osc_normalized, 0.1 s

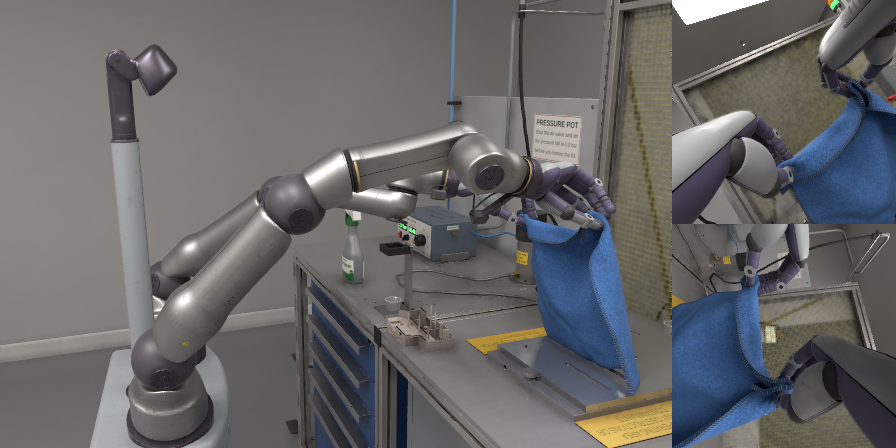R 733 -402 1216, 70 -36 -61, 64 70 32, 3, tips 16 44 134, 24 63 137, 6 65 137, -13 61 134. L 722 -210 1181, 60 -24 -76, -73 21 -65, 2, tips 18 -46 134, 24 -65 137, 5 -64 137, -13 -61 134. Camera 70 -1231 1443, 25 94 -23, 97 -25 -1

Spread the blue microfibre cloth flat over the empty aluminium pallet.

[-0.074, 0.022, -0.102, 0.005, 0.060, 0.047, 1.00, 0.000, 0.000, 0.000, 0.000, 0.000, 0.000, 0.000, 0.000, 0.000, 0.000, 0.000, 0.000, -0.072, 0.023, -0.099, 0.040, 0.086, 0.020, 1.00, 0.001, -0.006, 0.002, 0.000, 0.000, 0.000, 0.000, 0.000, 0.000, 0.000, 0.000, 0.000]
